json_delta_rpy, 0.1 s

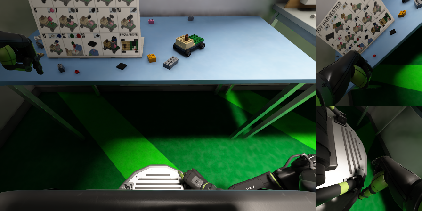R 163 -156 306, 12 0 -99, 67 74 8, 72, tips 15 -12 123, 15 105 123, 6 43 74, -10 40 66, -21 39 60. L 398 361 840, 0 -1 -100, -98 18 0, 0, tips 21 -44 80, 18 -47 124, 6 -43 74, -10 -40 66, -22 -38 60. Base. Head 0 54. Camera 92 1 1085, 59 0 -81, 0 -100 0

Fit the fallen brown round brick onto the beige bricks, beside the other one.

{"right": {"position": {"x": -0.7, "y": -0.2, "z": -1.7}, "rotation": {"roll": -1.0, "pitch": -1.1, "yaw": 6.7}}}
